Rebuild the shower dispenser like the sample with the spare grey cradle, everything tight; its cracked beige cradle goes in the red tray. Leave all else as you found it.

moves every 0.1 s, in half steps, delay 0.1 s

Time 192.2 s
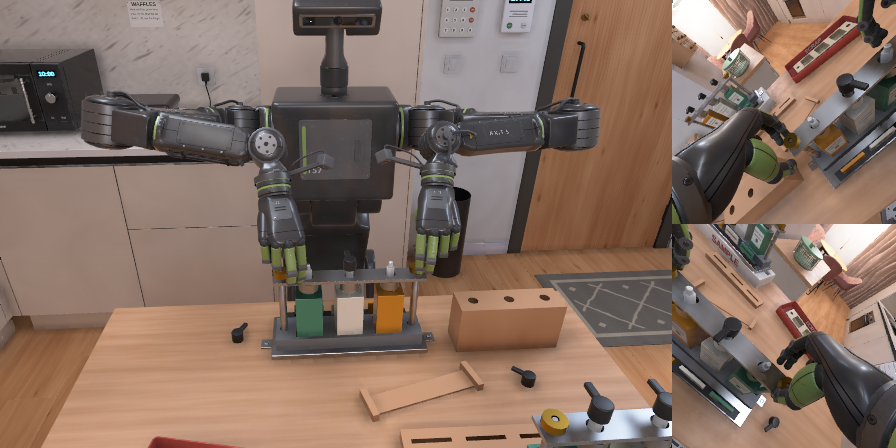C528 R479622435499600501527501404032t514522624i523569626m506569625r490540566l478539559e395563468 L537622442500600499512501599035t514475624i523422626m506429626r490459566l479461559e614571487

R427498506 L474498473e478492479
R426498480t499499500 L521496463i500501500
R458500465t499499500i499495499m500495499 L558498477i500499500
R502500460i500496499m500499500 L574498498
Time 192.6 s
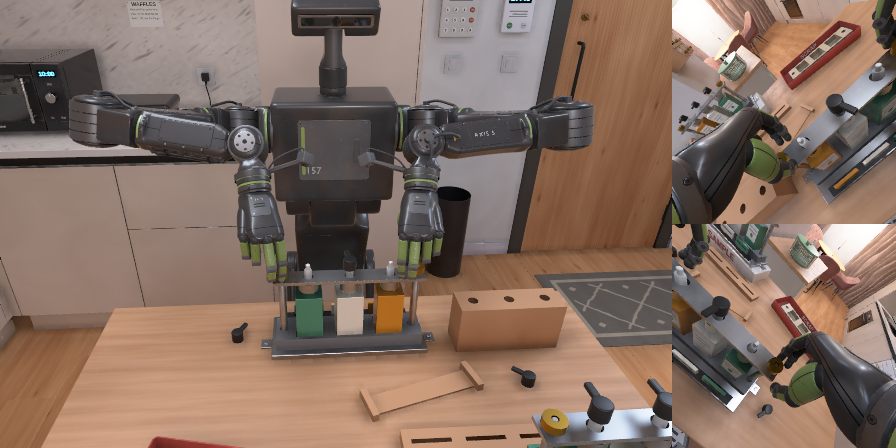C528 R465621435500600500527500404031t516525624i524571626m506570625r490540566l478539559e384566477 L533621436500600500513500599031t519478625i524432625m506431625r490459566l479461559e612570484

R546500475 L561500519t492496499
R574498496 L527502536t495494499
R565498525i500501500 L476500540t499499500
R544498547t511505500e534480479 L437498531
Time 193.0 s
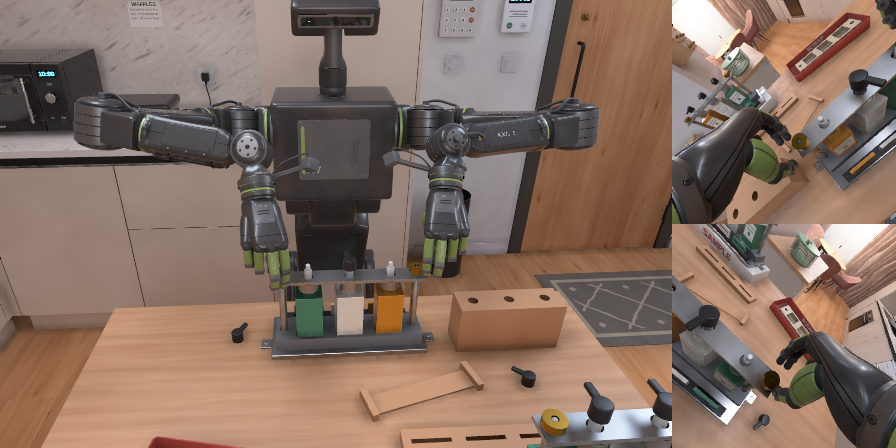C528 R474622431498600501527501404037t502517624i524569625m506569625r490540566l478539559e393564469 L541622441500600500513500599030t514475624i523431625m506431625r490459566l479461559e616572490

R504496546t515511500 L425498510
R455498532t504504500 L438500489i500509499
R429496507t500501500 L474498473m501507498e479494477
R426498480t498499500 L519496462i500501500m500502499
